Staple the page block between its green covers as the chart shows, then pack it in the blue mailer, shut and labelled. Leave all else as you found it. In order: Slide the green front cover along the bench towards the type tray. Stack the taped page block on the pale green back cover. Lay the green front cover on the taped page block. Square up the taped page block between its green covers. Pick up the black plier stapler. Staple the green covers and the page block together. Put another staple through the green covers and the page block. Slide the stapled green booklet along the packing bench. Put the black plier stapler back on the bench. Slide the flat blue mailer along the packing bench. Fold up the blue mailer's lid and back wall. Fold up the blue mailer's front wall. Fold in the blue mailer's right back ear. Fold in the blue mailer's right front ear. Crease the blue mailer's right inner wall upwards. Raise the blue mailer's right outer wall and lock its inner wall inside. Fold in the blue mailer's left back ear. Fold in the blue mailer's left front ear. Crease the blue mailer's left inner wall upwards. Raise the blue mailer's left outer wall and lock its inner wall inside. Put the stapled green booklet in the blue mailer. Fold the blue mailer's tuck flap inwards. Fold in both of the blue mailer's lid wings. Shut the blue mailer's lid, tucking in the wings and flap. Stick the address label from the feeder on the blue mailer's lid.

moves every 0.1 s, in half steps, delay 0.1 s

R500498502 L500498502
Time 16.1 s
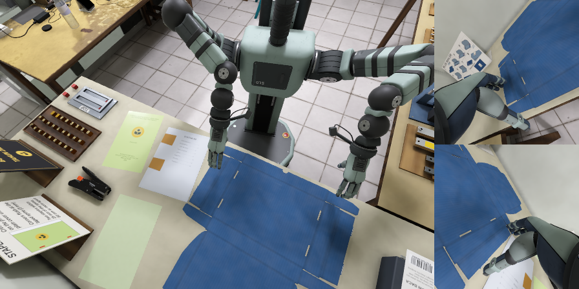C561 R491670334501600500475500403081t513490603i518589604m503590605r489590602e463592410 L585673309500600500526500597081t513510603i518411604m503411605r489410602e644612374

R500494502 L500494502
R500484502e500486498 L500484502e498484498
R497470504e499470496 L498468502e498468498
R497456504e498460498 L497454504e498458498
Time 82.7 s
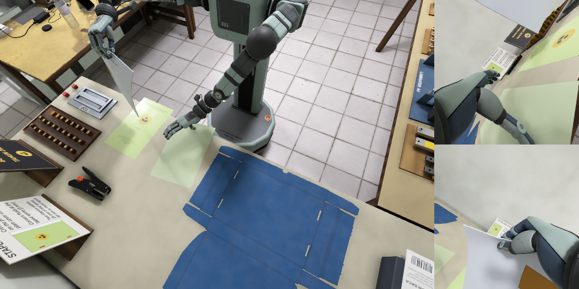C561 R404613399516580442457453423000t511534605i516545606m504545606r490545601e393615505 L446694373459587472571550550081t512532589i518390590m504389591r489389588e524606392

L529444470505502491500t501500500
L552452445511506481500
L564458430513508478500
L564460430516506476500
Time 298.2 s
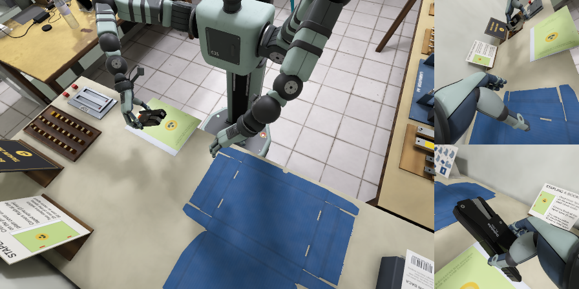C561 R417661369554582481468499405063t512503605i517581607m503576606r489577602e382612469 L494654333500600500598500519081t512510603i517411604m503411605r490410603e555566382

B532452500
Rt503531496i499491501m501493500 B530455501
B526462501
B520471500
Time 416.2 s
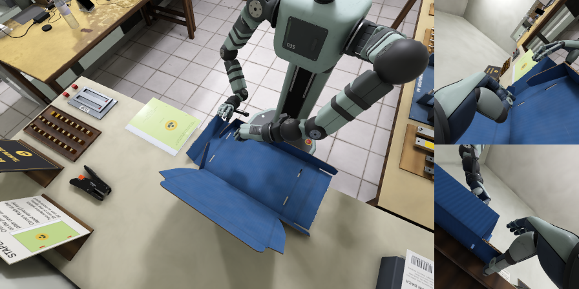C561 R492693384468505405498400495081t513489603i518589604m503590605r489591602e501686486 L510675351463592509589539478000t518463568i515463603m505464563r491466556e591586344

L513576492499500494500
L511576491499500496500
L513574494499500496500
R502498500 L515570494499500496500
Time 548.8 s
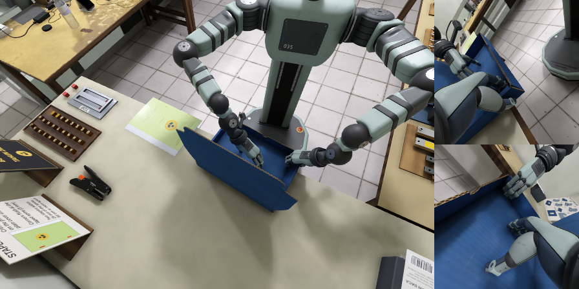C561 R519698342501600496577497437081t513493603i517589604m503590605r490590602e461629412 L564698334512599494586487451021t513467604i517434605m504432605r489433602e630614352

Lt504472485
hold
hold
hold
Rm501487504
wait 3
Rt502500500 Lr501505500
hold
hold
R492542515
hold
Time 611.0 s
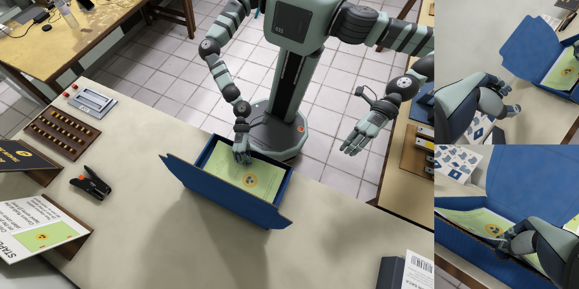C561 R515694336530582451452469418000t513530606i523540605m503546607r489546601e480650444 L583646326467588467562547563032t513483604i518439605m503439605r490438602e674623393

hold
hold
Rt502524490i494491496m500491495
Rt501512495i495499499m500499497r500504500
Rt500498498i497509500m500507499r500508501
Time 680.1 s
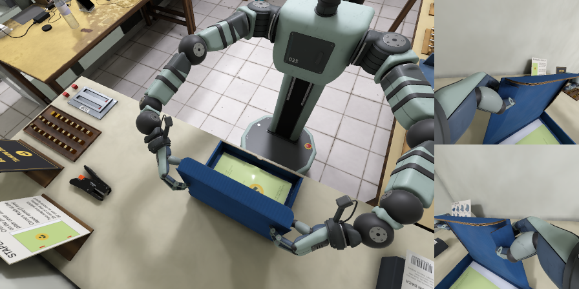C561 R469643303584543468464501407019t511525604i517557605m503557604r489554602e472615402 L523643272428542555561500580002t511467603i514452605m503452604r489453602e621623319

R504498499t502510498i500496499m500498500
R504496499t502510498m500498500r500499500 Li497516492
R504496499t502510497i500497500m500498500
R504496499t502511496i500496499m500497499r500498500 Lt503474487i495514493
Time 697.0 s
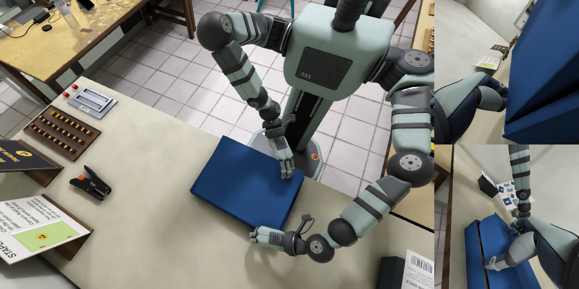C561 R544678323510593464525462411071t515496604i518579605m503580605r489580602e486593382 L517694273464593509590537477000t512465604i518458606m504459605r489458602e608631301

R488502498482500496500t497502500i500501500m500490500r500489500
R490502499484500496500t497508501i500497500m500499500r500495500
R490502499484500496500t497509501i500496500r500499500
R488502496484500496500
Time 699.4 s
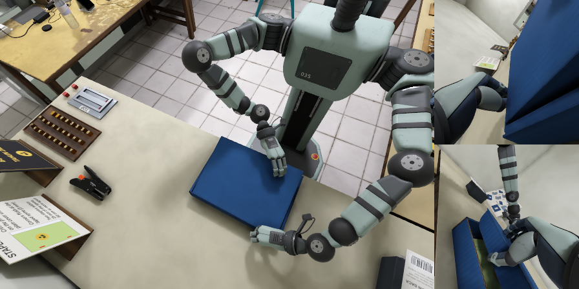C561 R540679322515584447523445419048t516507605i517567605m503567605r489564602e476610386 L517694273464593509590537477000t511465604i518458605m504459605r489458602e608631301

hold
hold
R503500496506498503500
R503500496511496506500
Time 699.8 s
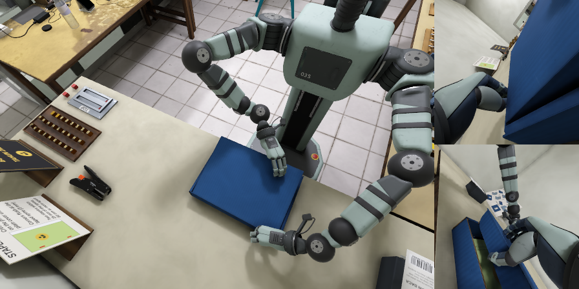C561 R540679322515584448523446419046t516508605i517567606m503566605r489564602e477608386 L517694273464593509590537477000t511465604i518458605m504459605r489458602e608631301

R502500498515494506500
R500502498517496506500t496507500i501498500m500502501
R500504498515498506500
R500504498513498506500m500501500
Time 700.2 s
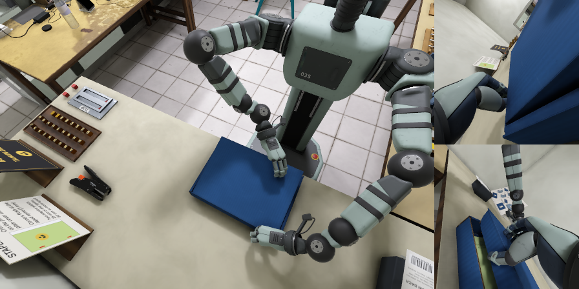C561 R540679322513589457527455415047t517508605i517567605m503567605r489564602e481598385 L517694273464593509590537477000t511465604i518458605m504459605r489458602e608631301

R502506498511498506500
R502506498511500506500
R502506498514500504500t494508499
R500504498512498504500t495510499
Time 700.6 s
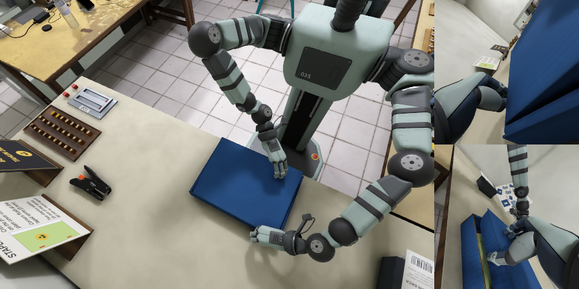C561 R541681323512592463528462412048t518506605i517567605m503568605r489564602e485594383 L517694273464593509590537477000t511465604i518458605m504459605r489458602e608631301

R500502498507498505500t495511499i501497500
Rt495513499i501496500m500499500
Rt495514499i501495500
hold
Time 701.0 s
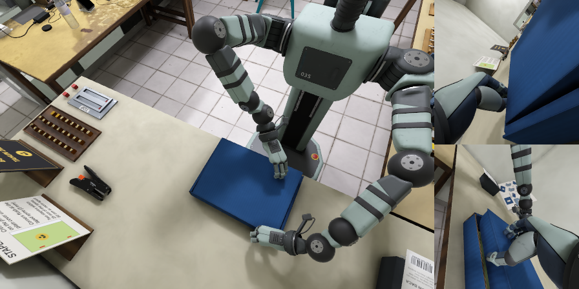C561 R541681323510594468528466410048t519507605i517568605m503567605r489564602e487590382 L517694273464593509590537477000t511465604i518458605m504459605r489458602e608631301

Rt495516498i501494499m500499499
Rt495517498i501493499
Rt495518498i501492499m500499500
Rt495519498m500499500
R500502498t495520497i501490499m500498500
R502504498506498503500t496521497
R502508498510498503500
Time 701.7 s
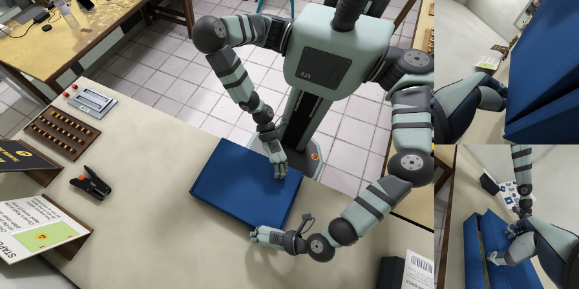C561 R541681323510594468528467410047t519508605i517568605m503566604r489564602e487590382 L517694273464593509590537477000t511465604i518458605m504459605r489458602e608631301

R504508499512498504500t495517498i501492499m500499500
R506508499511498506500t495515499i501493500
R510506499513498506500t494509500i501498501m500503501r500504500
R514504502515498506500t493498500i501506501m500510501r500511501
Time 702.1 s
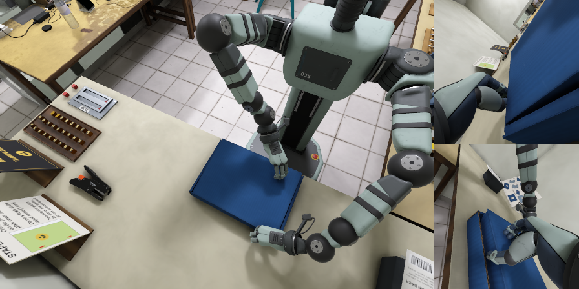C561 R541683323508596475529473408046t520508605i516568605m503566604r489564602e491588381 L517694273464593509590537477000t511465604i518458605m504459605r489458602e608631301

R514500500515498506500t493491500i501512500m500514501r500515500
R514500502515498506500t494490499i501513499r500512500
R514500504514500504500t495492499i501510499r500507499
R513500506514500504500t497497500i500503500r500502500 L501500504
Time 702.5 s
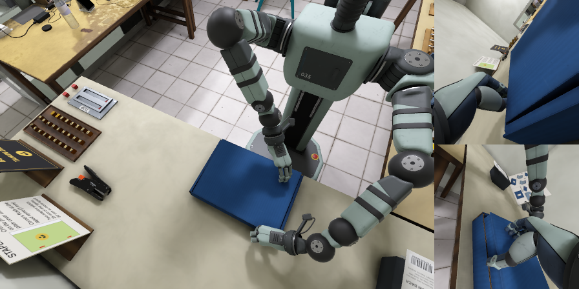C561 R544683324505599485530484406068t513499605i517580605m503580605r489580603e498583378 L518695273464593509590537477000t512465604i518458605m504459605r489458602e608631301

R509504505514500504500t500496500i500503500m501504500r500504500
R505508505512500504500t501498500m501504500
R505512505510500503500i500501500
R505512505510500503500
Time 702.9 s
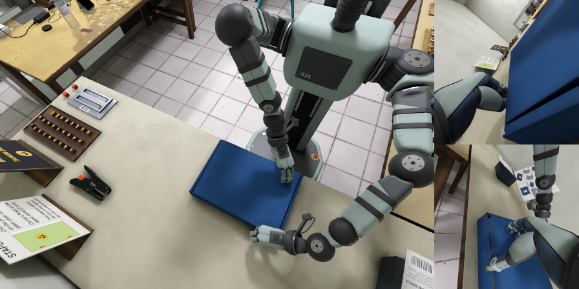C561 R546685325502600494530493405076t512495604i518584605m503584605r489584603e503581376 L518695273464593509590537477000t512465604i518458605m504459605r489458602e608631301

R505512505510498503500
R505510505510498503500 L501498504500500502500
R505508505
Rm501499500
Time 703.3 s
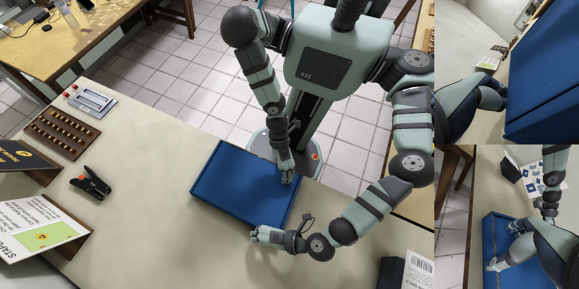C561 R547687325499600500531500405077t513495604i518583605m503585605r489584602e507581374 L518695273463593509590538477000t512465604i518458605m504459605r489458602e609631301

Rm501499500
R499502504502500500500
hold
Rm501498501
Rm501497501
hold
R500498502m501497501 L500498498
R502478502m501496501 L499498480
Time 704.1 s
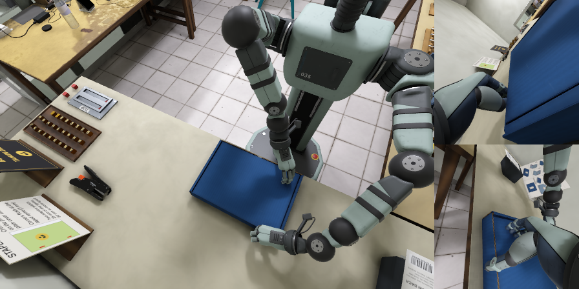C561 R547687325499600500531501405077t513495604i518583605m503585605r489584602e507581374 L518695273463593509590538477000t512465604i518458605m504459605r489458602e609631301

R500454502 L501492464
R500440502m499500500 L512454469
R493442503498500500500 L525412481
R460458513494498497500m499502499 L533394484
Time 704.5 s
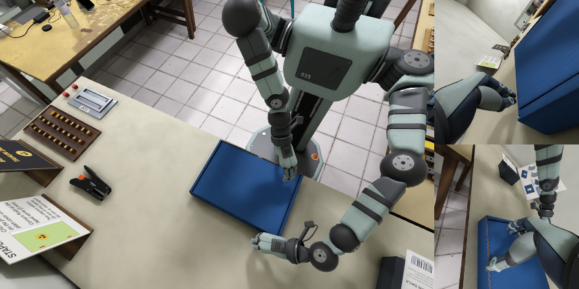C561 R546679325499600501531501405075t513495604i518583605m504582606r489584602e508575379 L518691267463593509590538477000t512465604i518458605m504459605r489458602e606631302

R421474517489496494500 L534398489500498500500
R398484522485496492500m500501500 L541430496499488504500t501501500i500498500m500496500r500496500
R396484522485494494500 L552464505499476510500t500509501i500490501m499486502r500488501
R402484521485494494500e408534590 L563478509498470514500t500515500i500484500m500484501r500485500
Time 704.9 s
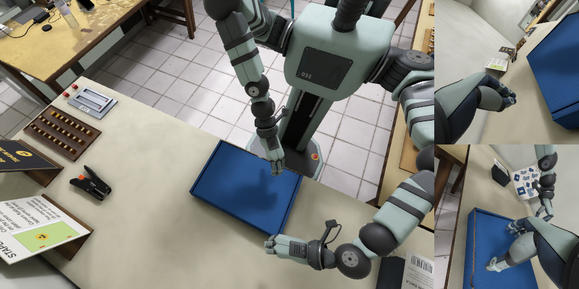C561 R532672328503600493533493406076t513495604i518583605m503584605r489584602e493574392 L526672264462592507590539481000t512466604i518458606m504458605r489457602e618617299

R402482521485496494500 L567476510498468516500i499488499m500489499r501490500e606500505
R400484522485496494500 L565478509498470516500t500508500i500491499m500493499r500492499e603508515
R400484520485494494500 L563480511498470514500
R400484518485494494500 L561480511500470514500r500497500
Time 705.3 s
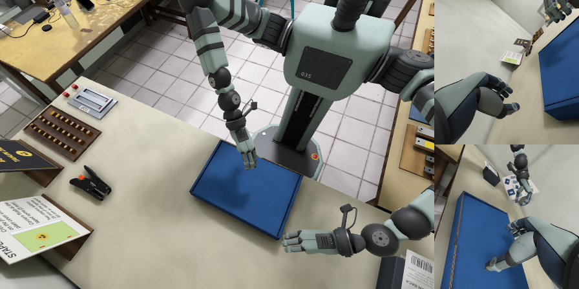C561 R511668331508598482536480409076t513495604i518583605m503584605r489584602e476581413 L539667265452587496587548501024t512480604i518443605m503443605r490443602e642616300

R400482518485494494500 L561480509500470514500
R400484518485496494500 L561482509498470514500
R400484518485496494500 L561480509498470514500
R400484520485494494500 L561480509498470514500
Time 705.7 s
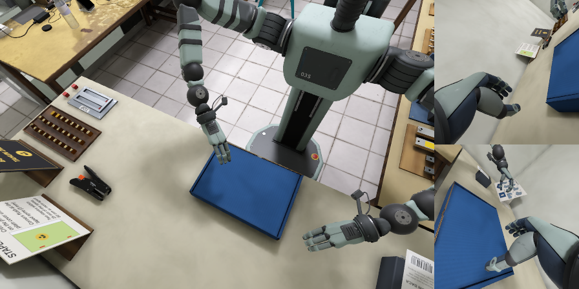C561 R487664335514594469539466414076t513495604i518583605m503584605r489584602e469591431 L554662266445581481578558522028t512481605i518441605m503441605r490440602e664618309

R406484519485494494500 L557482508498472514500
R442490512490498497500 L538490505499482508500
R479496505
hold
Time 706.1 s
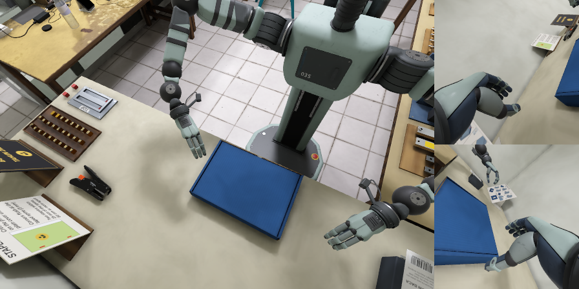C561 R471662338518591462540458419076t513495604i518583605m503584605r489584602e467596435 L563659267443577472569564533028t512481605i518441605m503441605r490440602e672620314

hold
hold
hold
B496498504
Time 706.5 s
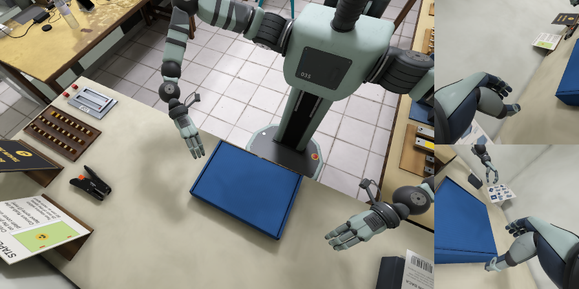C561 R471662338518591462540458419076t513495604i518583605m503584605r489584602e467596435 L563659267443577472569564534028t512481605i518441605m503441605r490440602e672620314

B485494515
L503496505500500502500 B471488529
B459483540
L504492513 B454480545
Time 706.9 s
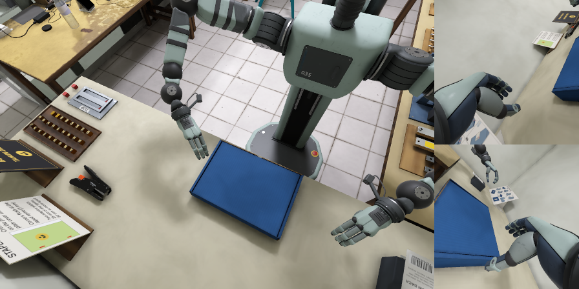C561 R475662338520591463543458420076t513495604i518583605m503584605r489584602e467596437 L570660271444577470568564537028t512481605i518441605m503441605r490440602e678620325

B455480545
B462483538
B474489526
hold
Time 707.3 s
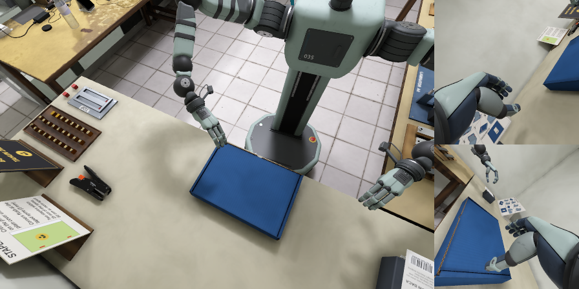C561 R489661347524591465553458427076t513495604i518583605m503584605r489584602e468596441 L592659293448576462562565545028t512481605i518441605m503441605r490440602e691620357

hold
L508506489 B500500500
L537510479499496508500
L570510474498492516500
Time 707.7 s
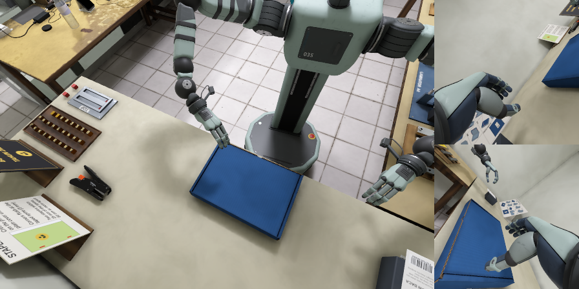C561 R490662345525591467555458427076t513495604i518583605m503584605r489584602e468596441 L595660293449577461561564546028t512481605i518441605m503441605r490440602e692620361

L588514466497490520500
L589522454497492518500
L586524452497492518500
L585522453497490518500
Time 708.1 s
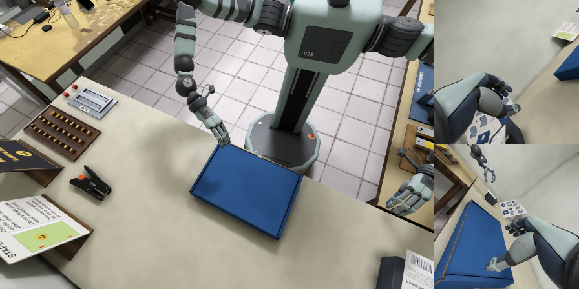C561 R490661347525591466555458428076t513495604i518583605m503584605r489584602e468596442 L611663286442569457550572548028t512481605i518441605m503441605r490440602e696624366

L585520457497490518500
L585518457497492518500
L583518455497490520500
L577518458497490518500
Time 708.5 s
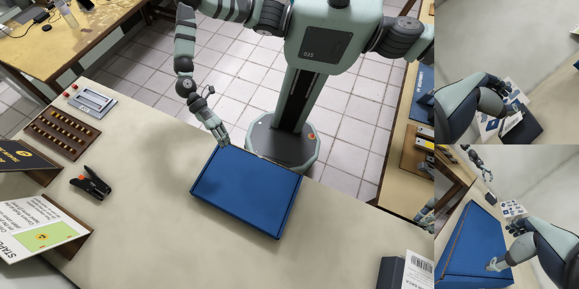C561 R490661347525591466555458428076t513495604i518583605m503584605r489584602e468596442 L630668275436560452536579550028t512481605i518441605m503441605r490440602e694627364

L546512476
L515502494499498504500
L502496502
hold
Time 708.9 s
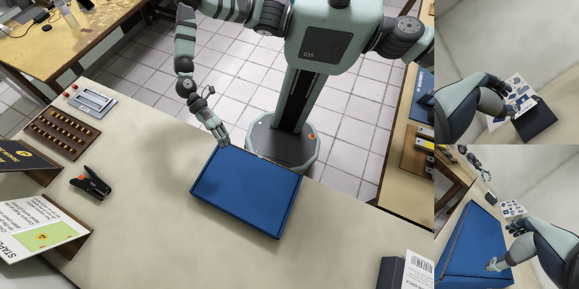C561 R490662346525591466555458428076t513495604i518583605m503584605r489584602e468596442 L640670269433554449527582551028t512481605i518441605m503441605r490440602e690632361

L500498502
Rt514508502i501507498m500503500
Rt539531496i502518493m500515498r500507498
Rt548554481i503527486m500531491r499517495
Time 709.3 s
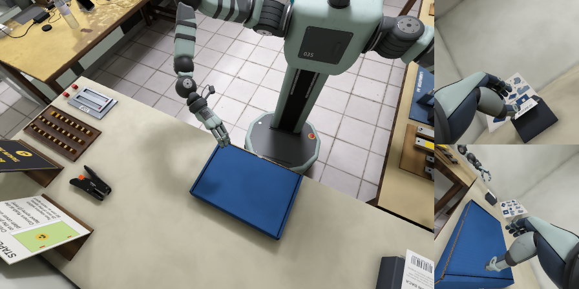C561 R490662347525591466555458428076t516496605i518585605m503585605r489584602e468596442 L640670269433554449527582551028t512481605i518441605m503441605r490440602e690632361

Rt531569465i504529479m500537483r497526489
Rt498564462m500524487r496528484
Rt484542474m500511491r498515490
Rt489518488i500500499m500506494r499507494
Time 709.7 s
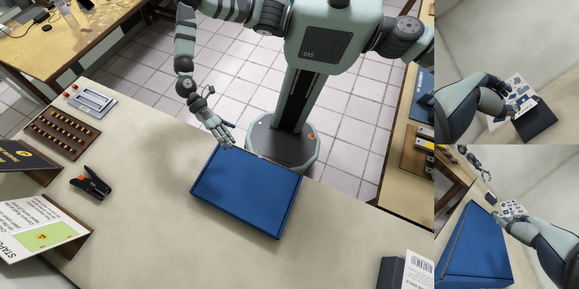C561 R490662347525591466555458428034t559575570i522619584m503624591r486615589e468596442 L640670269433554449527582551028t512481605i518441605m503441605r490440602e690632361

Rt494502500i497489510m500498502r500502497
Rt496489508i492466522m500466517r500482510
Rt490477511i493440522m500425507r503440511
Rt481467506i496435511m502421474r505421482
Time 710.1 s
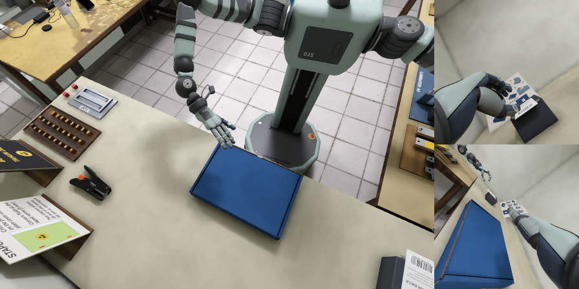C561 R490662347525591466555458428017t549582568i518607594m503617596r486614589e468596442 L640670269433554449527582551028t512481605i518441605m503441605r490440602e690632361

Rt473465496i499456501m503449458r505440460
Rt480475494i500481497r503476461
Rt488484497i500493498
Rt494494498m500499496r500500493
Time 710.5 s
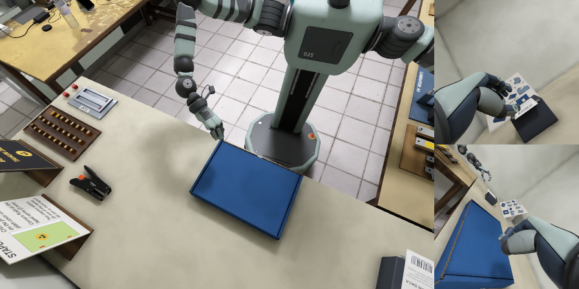C561 R490662347525591466555458428000t524544570i514545606m505537566r491534562e468596442 L640670269433554449527582551028t512481605i518441605m503441605r490440602e690632361

Rt497499499i500497499 L498502500498500500500
Rt499499499r500500499 L491520491494500501500
Rt499499499 L481540479491502505500
L475552474489502505500
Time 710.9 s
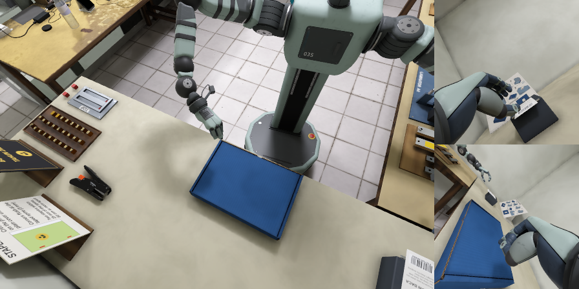C561 R490661347525591466555458428000t519538568i514540605m505536562r491534556e468596442 L640672268433553448527583550028t512481605i518441605m503441605r490440602e688635359

L475552474489502505500e420600479
L477538475e421590487
L486524474e425568489
L486506474
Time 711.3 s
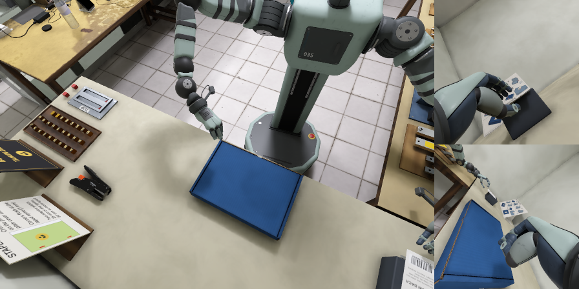C561 R490662346525591466555458428000t518537568i515539604m505536562r492534556e468596442 L634682261430547446525586544028t512481605i518441605m503441605r490440602e672653353

L486502474
L486500474
L487502478
L492498487
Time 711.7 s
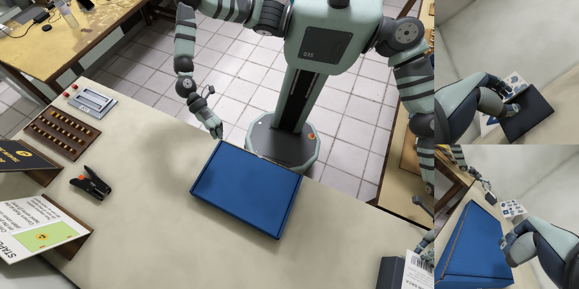C561 R490662347525591466555458428000t518537568i515539604m505536562r492534556e468596442 L631684255431547446525587544028t512481605i518441605m503441605r490440602e659660351

hold
hold
hold
hold
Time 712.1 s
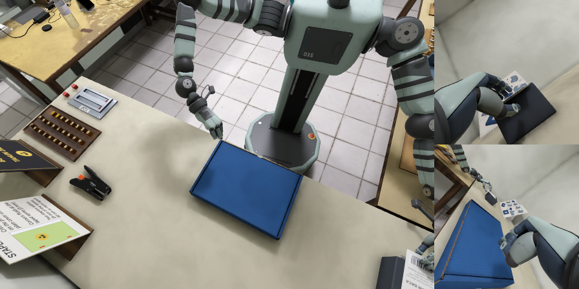C561 R490662347525591466555458428000t518537568i515539604m505536562r492534556e468596442 L630684253431547445525587543028t512481605i518441605m503441605r490440602e657660350

L499496504500500502500
Lt500495500i500503500m500503500r500504500
L499498504t500494500i500504500m500505500r500505500
Lt500494500i500504500r500505500
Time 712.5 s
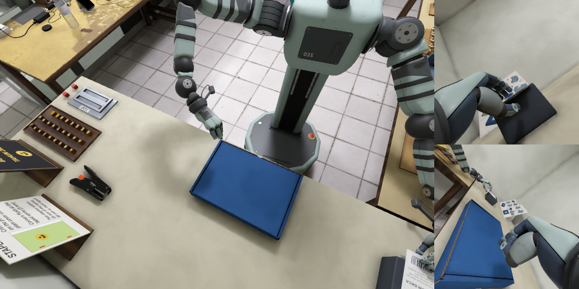C561 R490662347525591466555458428000t518537568i515539604m505536562r492534556e468596442 L630684253430547445524587543024t512479605i518442605m503442605r490442602e657660350

Lt500495500i500504500m500505500r500505500
Lt500495500i500504500m500505500r500505500
Lt500495500i500504500m500505500r500505500
Lt500495500i500504500m500501500r500501500
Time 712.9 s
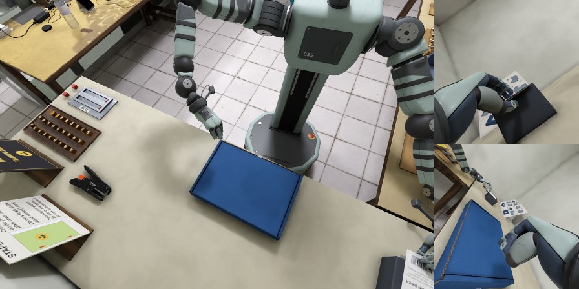C561 R490662347525591466555458428000t518537568i515539604m505536562r492534556e468596442 L630684253430547445524587543012t513472605i518447605m503448605r490447603e657660350

Lt500495500i500504500
Lt500495499i500504500r500499499
Lt500494500i500505500
Lt500498500i500501500r500501500
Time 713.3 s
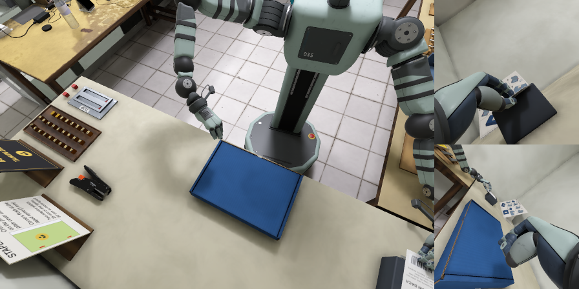C561 R490662347525591466555458428000t518537568i515539604m505536562r492534556e468596442 L630684253430547445524587543004t513466604i518451605m503448606r489447602e657660350

Lt501495498i499503499m500503499r500501500
Lt501494497
Lt501493497i499506498m500505499r500502499
Lt500494498
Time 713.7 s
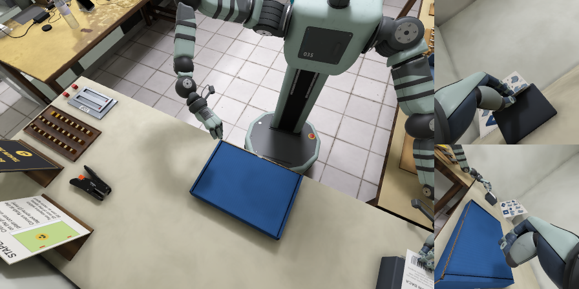C561 R490662347525591466555458428000t518537568i515539604m505536562r492534556e468596442 L630684253430546445524587543001t513463604i517452606m503448605r489448602e657660350

Lt500494498i500507498m500505499
Lt500492497m501505498
L500496502t501491497m501506498
L500486502t501490497i499508497
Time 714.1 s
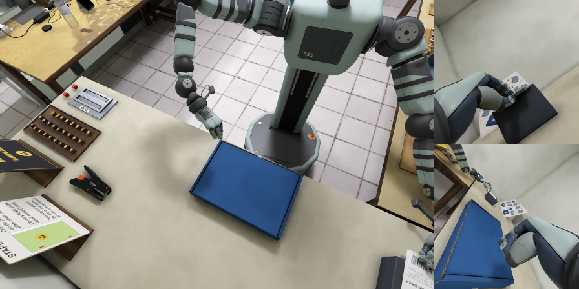C561 R490662347525591466555458428000t518537568i515539604m505536562r492534556e468596442 L630683253430546445524587543000t513463604i518452606m503449606r489448602e657660350

L500478500t501489496
L498474500t501489495i499509496e503488494
L498466500t501492497i500508497e505484493
L498452498t501491496i500509496e510476489
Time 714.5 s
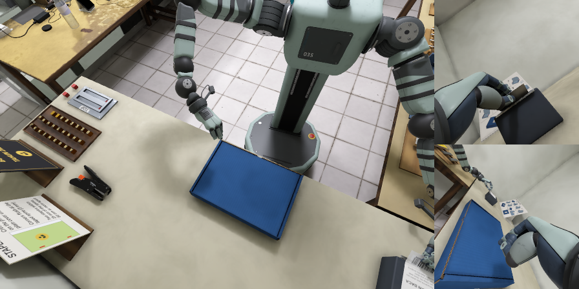C561 R490662346525591466555458428000t518537568i515539604m505536562r492534556e468596442 L629680252430547446524587544000t513461603i517453605m504452605r489449601e658658349

L496444497498500500500t501493497i500508497e520464487
L494440497e534448489
L496444499e542432490
L499446504
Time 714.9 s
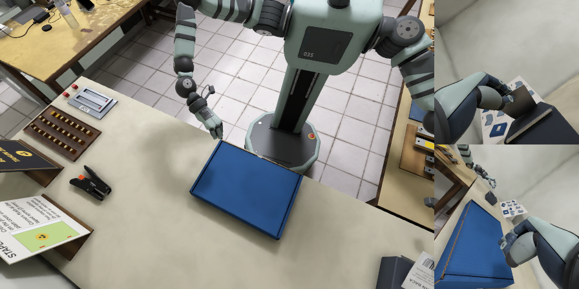C561 R490662347525591466555458428000t518537568i515539604m505536562r492534556e468596442 L628668251431547445524587543000t513462603i518454605m504452605r489449601e663650347

L503446508
L503446510
L503458510
hold
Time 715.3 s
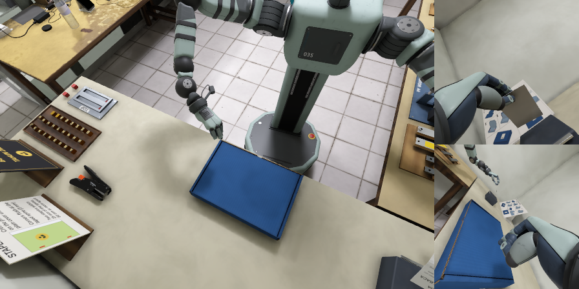C561 R490661347525591466555458428000t518537568i515539604m505536562r492534556e468596442 L629657252431547445524587543000t513462603i518454605m504452605r489449601e674633347

hold
hold
hold
L458494522502498500500
